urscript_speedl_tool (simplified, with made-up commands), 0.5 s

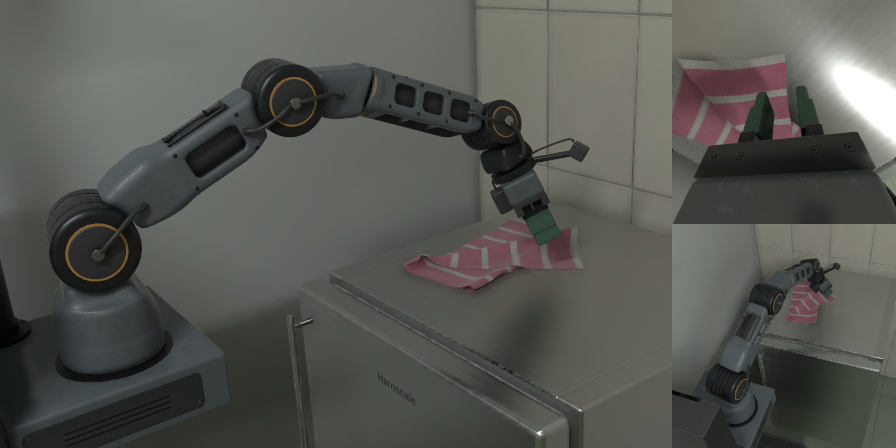R 289 469 1203, 41 90 -11, -9 -7 -99, 31. Camera 1385, -3 34 94, 100 9 0

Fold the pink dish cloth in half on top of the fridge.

speedl(in_tool([0.037, 0.003, 0.069, 0.05, 0.02, 0.18]), a=5)
rq_move(171)
